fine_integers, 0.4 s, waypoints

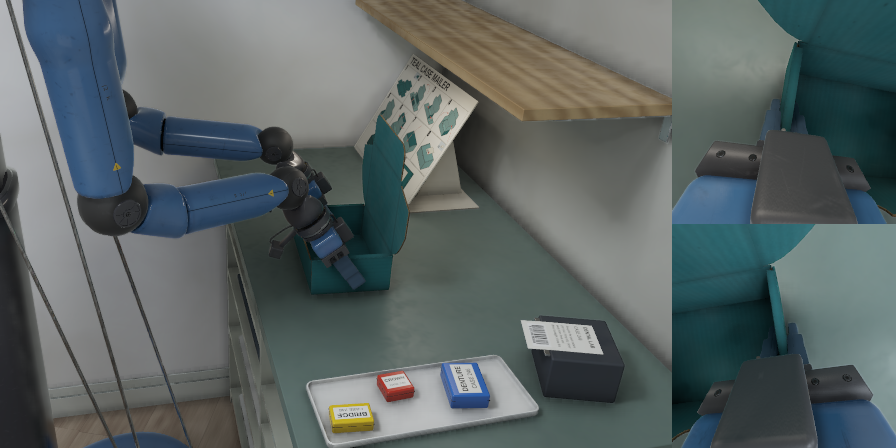R 516 -85 33, 57 -9 -82, -6 -100 7, 14. L 532 140 28, 57 -3 -82, -6 -100 0, 13. Base. Camera 159 -1195 735, 24 86 -45, 97 -25 5
51641,-8549,3294,29154,-504,9182,1421,53151,14027,2805,29807,-877,9308,1305,0,0,0

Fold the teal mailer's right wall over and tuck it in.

51734,-8600,1285,28878,-452,9023,1241,53128,13986,2082,29792,-888,9314,330,-8,-13,-4
